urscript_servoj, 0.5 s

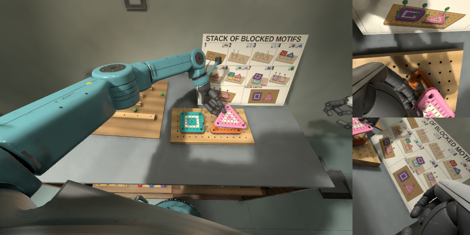R joints 79 71 -76 70 123 -56 -60, 556 -452 121, 8 9 -99, 71 69 12, 9, tips 18 30 107, 18 64 107, 7 43 74. L joints 83 1 -84 39 116 -79 86, 521 -79 93, -56 -80 -23, -15 -17 97, 0, tips 15 -38 124, 23 -53 125, 6 -53 125. Torso joints 258. Base. Head 14 55. Camera 158 17 522, 56 14 -82, 24 -97 0
servoj([1.3803, 1.2329, -1.3187, 1.2140, 2.1468, -0.9700, -1.0455]) # right
rq_move(230) # right
set_thumb([0.018, 0.030, 0.107]) # right
set_index([0.018, 0.064, 0.107]) # right
set_middle([0.007, 0.043, 0.074]) # right
servoj([1.4496, 0.0129, -1.4738, 0.6804, 2.0230, -1.3866, 1.4933]) # left
rq_move(255) # left
set_thumb([0.015, -0.038, 0.124]) # left
set_index([0.023, -0.053, 0.125]) # left
set_middle([0.006, -0.053, 0.125]) # left
set_torso([0.258])
set_base([0.000, 0.000, 0.0000])
set_head([0.2443, 0.9603])

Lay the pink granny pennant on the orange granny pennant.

set_thumb([0.018, 0.029, 0.107]) # right
set_middle([0.007, 0.044, 0.073]) # right
servoj([1.4366, 0.0003, -1.4729, 0.6497, 2.0168, -1.3845, 1.4719]) # left
set_thumb([0.015, -0.055, 0.117]) # left
set_index([0.021, -0.044, 0.121]) # left
set_middle([0.005, -0.045, 0.121]) # left
set_head([0.2427, 0.9601])
